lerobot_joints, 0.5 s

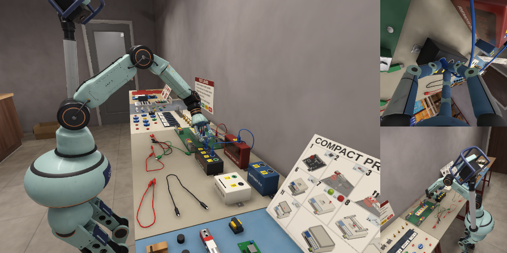R joints -13 41 88 -49 60 129, 555 -30 90, 9 -62 -78, 6 -77 63, 15, tips 0 -14 147, 9 13 148, -9 14 148. Torso joints 287. Base. Camera 236 -915 499, 25 91 -33, 96 -27 -1
{"j1.pos": -13.0, "j2.pos": 41.1, "j3.pos": 88.0, "j4.pos": -48.9, "j5.pos": 59.5, "j6.pos": 129.1, "grip.pos": 10, "thumb_x.pos": 0.0, "thumb_y.pos": -13.9, "thumb_z.pos": 146.8, "index_x.pos": 8.6, "index_y.pos": 12.9, "index_z.pos": 147.6, "middle_x.pos": -9.0, "middle_y.pos": 14.1, "middle_z.pos": 147.6, "t1.pos": 287.3, "forward.pos": 0.0, "left.pos": 0.0, "turn_left.pos": 0.0}

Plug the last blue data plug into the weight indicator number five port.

{"j1.pos": -12.8, "j2.pos": 42.3, "j3.pos": 87.3, "j4.pos": -48.5, "j5.pos": 58.5, "j6.pos": 129.0, "grip.pos": 3, "thumb_x.pos": 0.0, "thumb_y.pos": -14.7, "thumb_z.pos": 146.7, "index_x.pos": 0.1, "index_y.pos": 4.2, "index_z.pos": 142.8, "middle_x.pos": 0.4, "middle_y.pos": 4.3, "middle_z.pos": 142.1, "t1.pos": 286.7, "forward.pos": 0.0, "left.pos": 0.2, "turn_left.pos": 0.0}
